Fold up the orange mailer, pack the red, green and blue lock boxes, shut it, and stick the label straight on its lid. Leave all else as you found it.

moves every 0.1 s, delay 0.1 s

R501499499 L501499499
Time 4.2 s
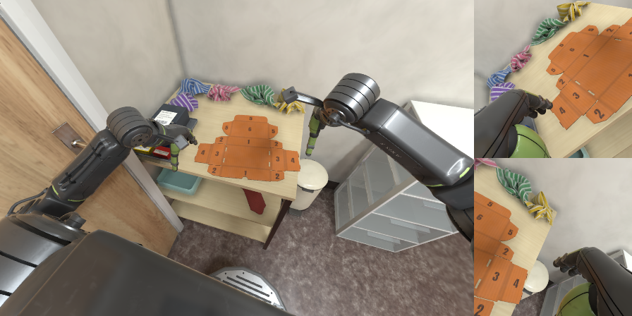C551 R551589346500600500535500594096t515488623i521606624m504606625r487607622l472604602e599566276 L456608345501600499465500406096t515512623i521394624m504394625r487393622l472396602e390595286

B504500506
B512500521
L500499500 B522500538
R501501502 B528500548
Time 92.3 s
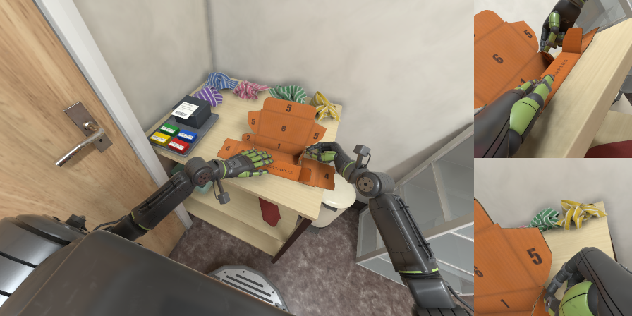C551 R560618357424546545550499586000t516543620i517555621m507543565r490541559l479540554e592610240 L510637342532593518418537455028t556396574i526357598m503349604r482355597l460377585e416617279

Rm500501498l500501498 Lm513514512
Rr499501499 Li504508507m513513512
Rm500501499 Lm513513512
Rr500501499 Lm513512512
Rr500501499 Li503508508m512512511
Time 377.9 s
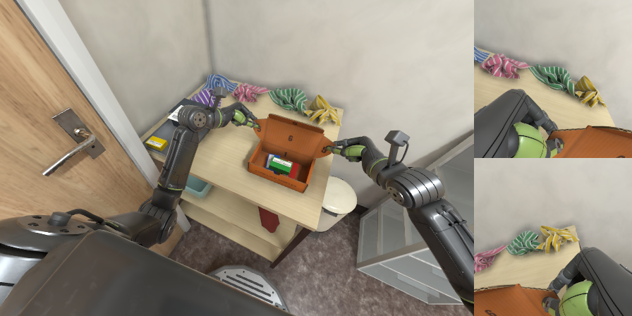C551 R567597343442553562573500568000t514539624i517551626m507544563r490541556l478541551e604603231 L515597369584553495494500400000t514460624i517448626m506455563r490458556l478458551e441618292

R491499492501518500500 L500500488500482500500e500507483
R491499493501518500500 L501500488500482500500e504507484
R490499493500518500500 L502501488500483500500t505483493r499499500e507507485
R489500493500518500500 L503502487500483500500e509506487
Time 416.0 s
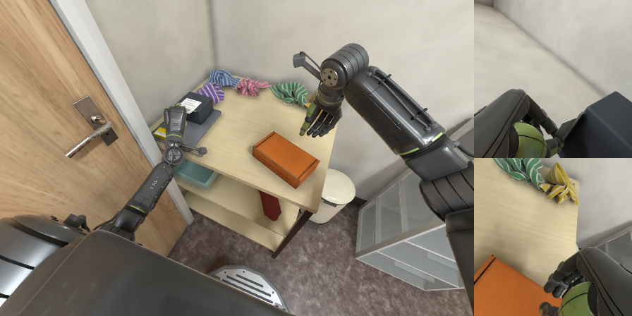C551 R550591355470595486568531566011t515532624i521558625m504559625r487559622l473562609e589562284 L445609404485532594484593466000t515459624i516447626m506457570r490460562l479461556e418618280

Rt500502500i500502500m500501500 L500498498m500500497r500500497l500500498
R500499499 L501489498m500500497l500499498
R499500499 L501477497m500500497r500499497l500499498
R499501499 L500466489i502512495m500500497l500499498
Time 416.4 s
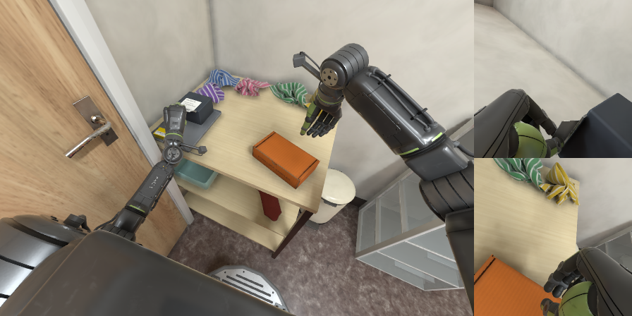C551 R549591355470595486568531566009t515535624i521559625m504559625r487559622l473562609e589562284 L445605403486532594484593466000t515458624i517448625m506456566r490460559l479460553e420618279

R499502499 L498462479t501491497i502510496m500500497r500499498
R498502499 L503466472501500500500t501495498i501506497m500499498r500499499l500499499
R498502499e500496501 L511474468t501497499i501505498m500499500r499498499
R498503500e502494500 L523487471500503500500r499499500l500499501
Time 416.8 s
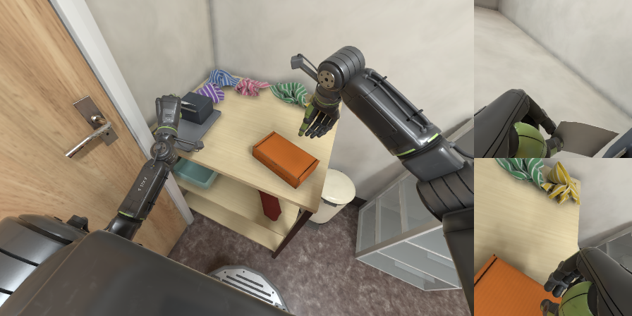C551 R548593355470595486568531566010t515535624i521559625m504559625r487559622l473562609e588562285 L446591392485532594484593466000t515459624i517448625m506456564r490458557l478459551e417619273

R499502500e502494500 L534496477500507500500t501495498i501507498m500500501
R499502499500499500500 L539500482500508500500t501496499i501506498
R499502499 L541500483500507500500m500500501r500500501
R499502499 L541500483500507500500i501505498l501501501e511504498
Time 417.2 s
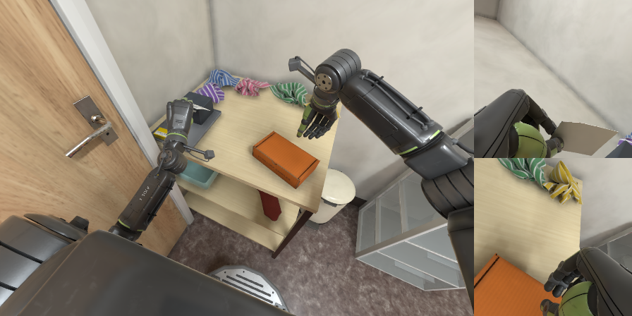C551 R548594356471595486568531567010t515535624i521559625m504559625r487559622l473562609e589561285 L462591384495532595481593467000t515459624i517448625m506456565r490458558l478458552e419620269

R499501499 L540500484500507500500m500500501e511504499
L540501484500507500500e514505499
L541501484501506500500e516505499
L541501484501506500500e517505499
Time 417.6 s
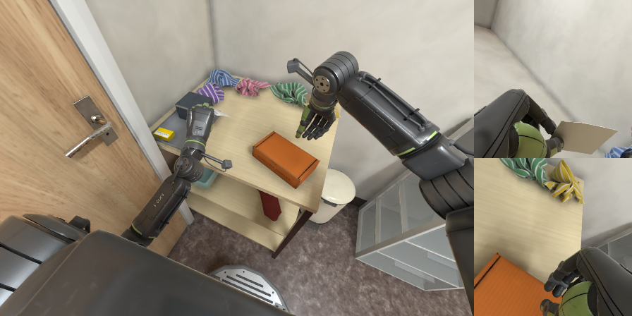C551 R547595356471595486568531567010t515535624i521559625m504559625r487559622l473562609e588561285 L480591377504532595478593470000t515459624i517447625m506456566r490458558l479459553e425622268

L541501484500507500500e518505499
L541501484500507500500e518504499
L540501483500506500500
L539502482500506500500e513502502
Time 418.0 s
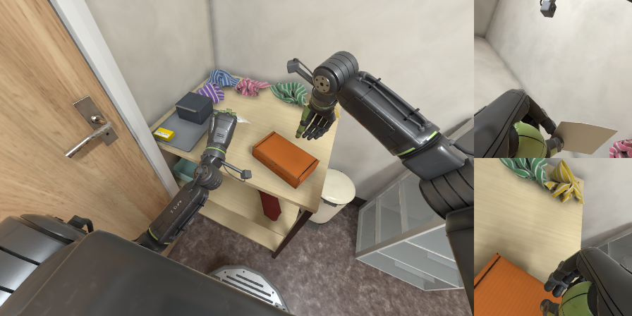C551 R547595356471595486568531567010t515535624i521559625m504559625r487559622l473562609e588561285 L498592370513532594475593472000t515459624i517447625m506456566r490458558l479459553e433625267

R500499499 L539503481500507500500e506500508
L538503480500506500500e506500509
L537503479499504501500e508499509
L536504476e507498512
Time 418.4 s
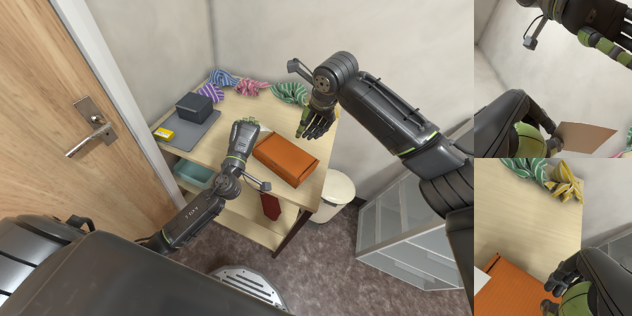C551 R547595356471595486568531567010t515535624i521559625m504559625r487559622l473562609e588561285 L516593361521532592473593474000t515459624i517447625m506456566r490458558l479459553e436625270

L535506474500501500500i501506498e506498516
L534508472e508498517
L531508472t501495498i501507498e514500506
L525507476t501494498i501508498m500500499r500500499l500499499e516502496
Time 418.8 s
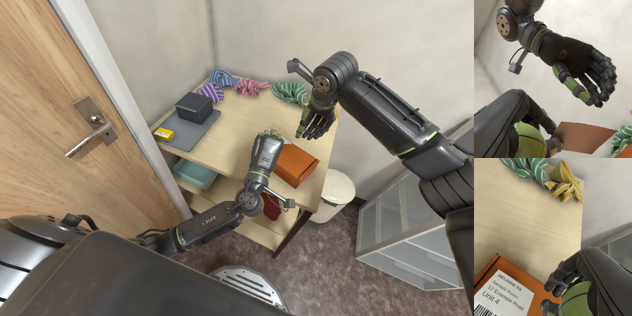C551 R547595356471595486568531567010t515535624i521559625m504559625r487559622l473562609e588561285 L530596349521532592473593475000t515459624i517447625m506456566r490458558l479459553e441624275

L518506481t501495498i501507498
L511506491t501496499i501505498
L507506501
L505506505m500500501r500500501l501501501
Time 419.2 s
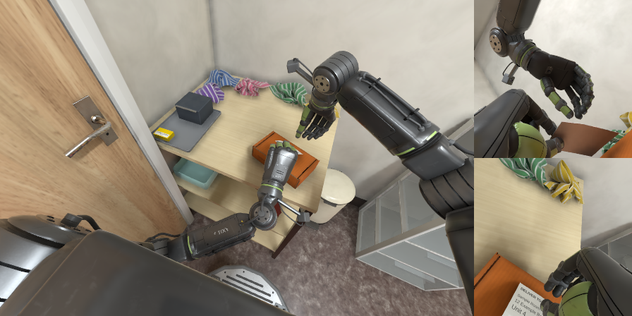C551 R547595356471595486568531567010t515535624i521559625m504559625r487559622l473562609e588561285 L536599345522532592473593475000t515459624i517448625m506456565r490458558l478458552e445625274

L504507505
L502506502
L500506499
L497508497
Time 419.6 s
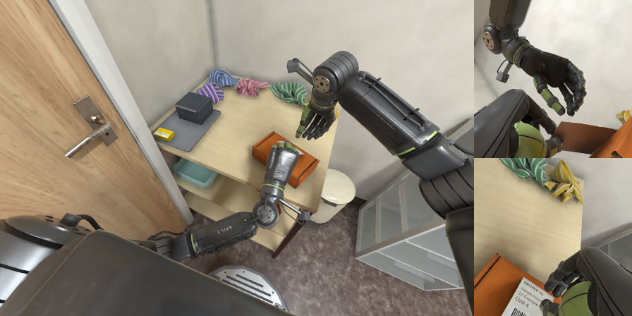C551 R547595356471595486567531567010t515535624i521559625m504559625r487559622l473562609e588561285 L537603346522532592473593475000t515459624i517447625m506456566r490458559l479459553e446624274

L496509496
L496509496
L496509497
L497509498
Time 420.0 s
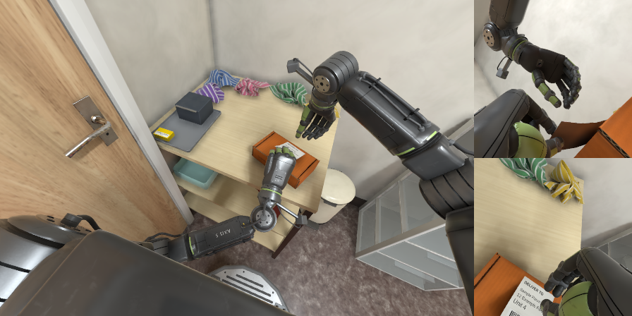C551 R547595356471595486568531567010t515535624i521559625m504559625r487559622l473562609e588561285 L536607345522532592473593475000t515459624i517447625m506456566r490458559l479459553e444625274

L498507498
L499504498
hold
hold
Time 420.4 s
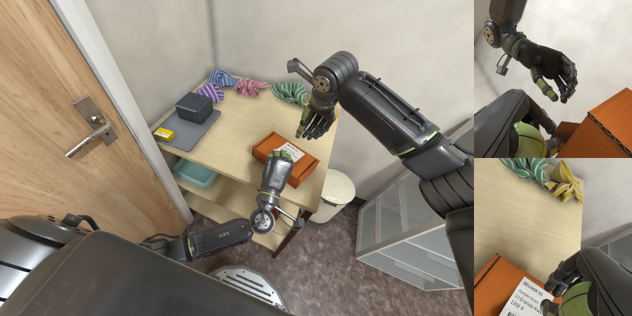C551 R547595356471595486568531567010t515535624i521559625m504559625r487559622l473562609e588561285 L536609344522532592473593475000t515459624i517447625m506456566r490458559l479459553e443625273

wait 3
R499498499 L499499500
hold
hold
R499499499
L499499499
hold
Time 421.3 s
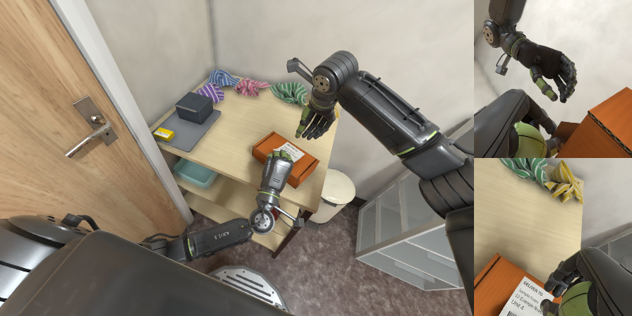C551 R547595356471595486568531567010t515535624i521559625m504559625r487559622l473562609e588561285 L535609344522532592473593475000t515459624i517447625m506456566r490458559l479459553e443625273

L499497499
L499495499
L497496502500498500500
L495499505500496500500
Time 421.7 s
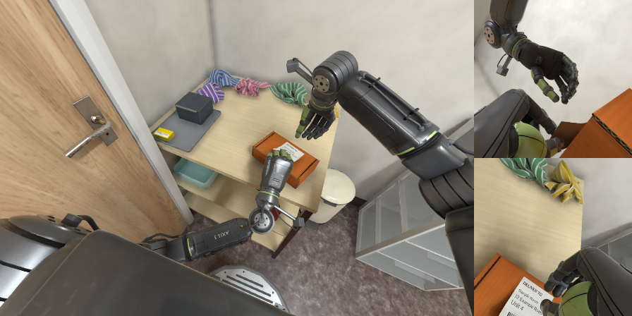C551 R547595356471595486567531567010t515535624i521559625m504559625r487559622l473562609e588561285 L535608345521532593473593474000t515459624i517447625m506456566r490458559l479459553e443625273

L496501504500496500500
L498502501
L499501499
Lt502496498
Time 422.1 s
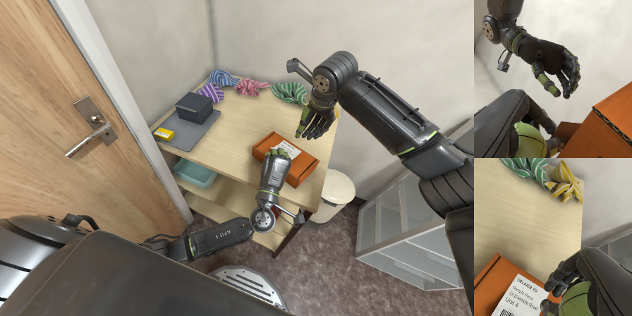C551 R547595356471595486567531567010t515535624i521559625m504559625r487559622l473562609e588561285 L533609346517532593474593473000t515459624i517447625m506456566r490458559l479459553e444625273

hold
hold
R497506501
R494514502
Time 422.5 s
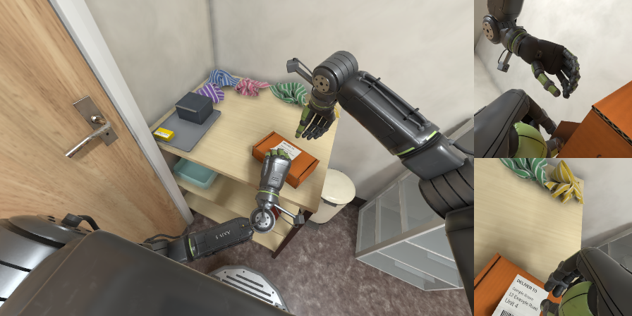C551 R546596356471595486568531567010t515535624i521559625m504559625r487559622l473562609e588561285 L533609346517532593474593473000t516459623i517448625m506456566r490458559l479459553e444625273

R493523501
R494526500
R496523499
R498517498
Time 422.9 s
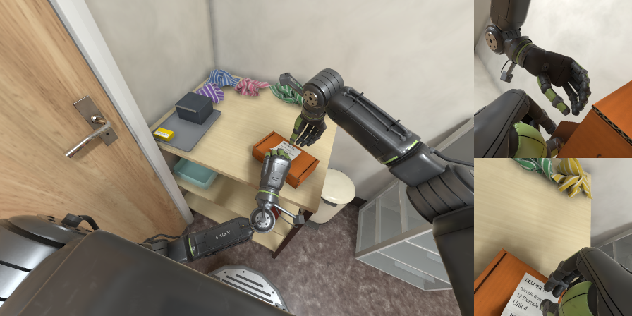C551 R544606357471595486567531567010t515535624i521559625m504559625r487559622l473562609e586567285 L533609346517532593474593473000t516459623i517448625m506456566r490458559l479459553e444625273

R499513498
R500511499
R500510500
R500509499
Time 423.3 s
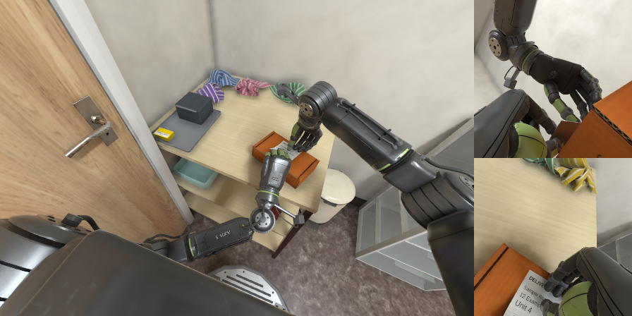C551 R544611357471595487568530567008t515535624i521558625m504558624r487559622l473562609e586570284 L533609346518532593474593473000t516459623i517448625m506456566r490458559l479459553e444625273

R499507498
Rm500503502r500502500
Ri501503501
Ri501504502m500504503
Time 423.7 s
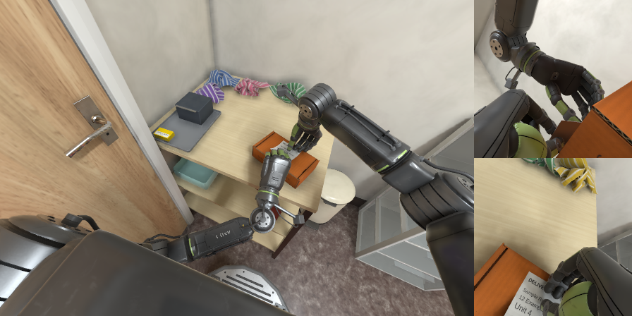C551 R544612358471595487568530567007t515534624i521557624m504556623r488558621l473562609e586570284 L534609346518532593474593473000t516459623i517448625m506456566r490458559l479459553e444625273

Rm500505503
Ri501505502m499506503r500503501
Ri501506502m499507503 Lt501497500i500504499
Ri500507502 Lt500499500i500501500
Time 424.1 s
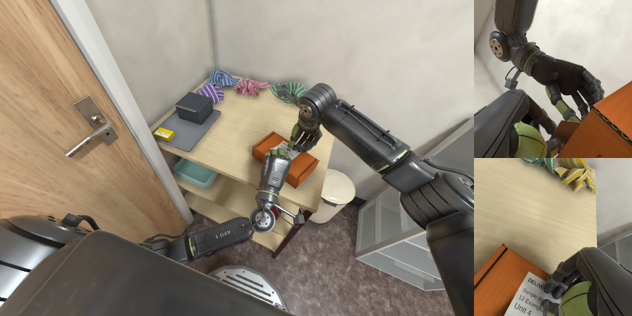C551 R544612358471595487568530567007t515534624i521556625m504557624r488560621l473562609e586570284 L534609346518532593474593473000t516459624i517448625m506456566r490458559l479459553e444625273

Rm499508503r500502501 Lt500501500i500499500
Ri500507502m499508504 Lt500503500i500497500
Ri501507502r500501501 Lt500505500i500495500
Ri501508502m500508504
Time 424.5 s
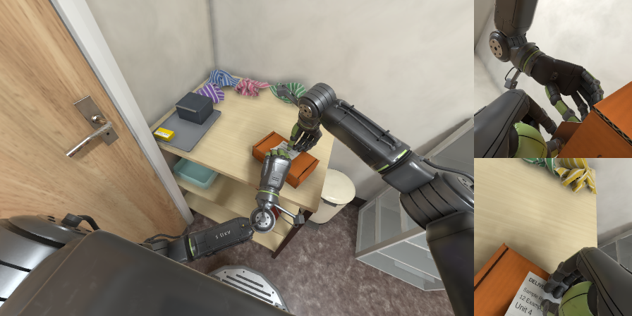C551 R544611358471595487568530567008t515534624i521557625m504558625r488560621l473562609e586570285 L534609346518532593474593473000t516462624i517445626m506456566r490458559l479459553e444625273

hold
R499508498m500509504 Lt500503500
Ri500508502r499501501 Lt500504500
hold
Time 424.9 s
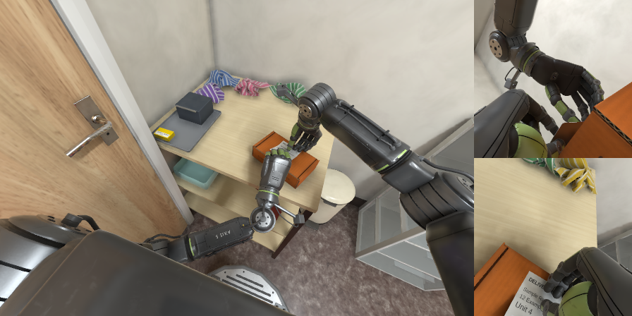C551 R544611358471595487568530567008t515535624i521558625m504558625r488560622l473562609e585570285 L534609347517532593474593473000t516463623i517442626m506456566r490458559l479459553e444625274

Ri500509502m500510504 Lt500505500
Lt500505501
Ri501509502
Rm500510504
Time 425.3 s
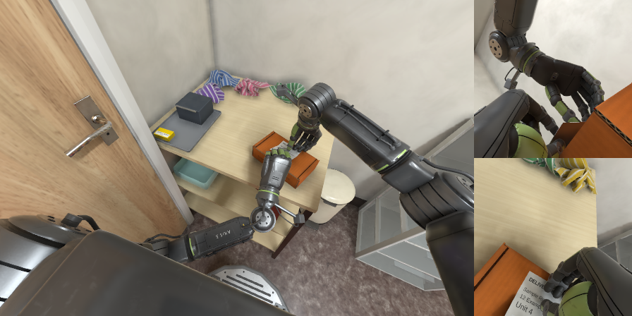C551 R544611358471595487568530567009t515535624i521558625m504558625r487560622l473562609e585570285 L534609347517532593474593473000t516463623i517442626m506456566r490458559l479459553e444625274

Ri501509502 Lt500505501
Rm500511504r500501500
L499501499t500506501
Ri501509502 L498501498t499506501
L498500498
